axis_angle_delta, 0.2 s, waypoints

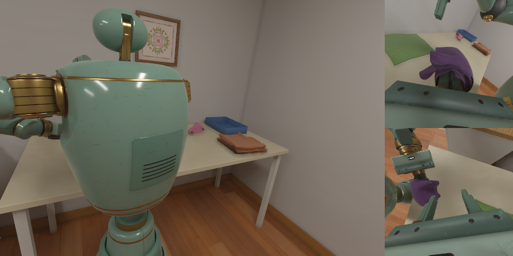R 478 60 309, -11 36 -93, 96 29 0, 60. L 384 65 220, 27 -92 -28, -93 -32 16, 4. Base. Camera -566 320 564, 64 -70 -31, -71 -70 11

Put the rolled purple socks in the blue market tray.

right position: -0.4 -0.7 -0.1; rotation: -0.09 -0.94 -0.33 3.8; gripper: 7.0
left position: 0.5 0.0 0.0; gripper: 0.0
base: 0.0 0.0 0.0
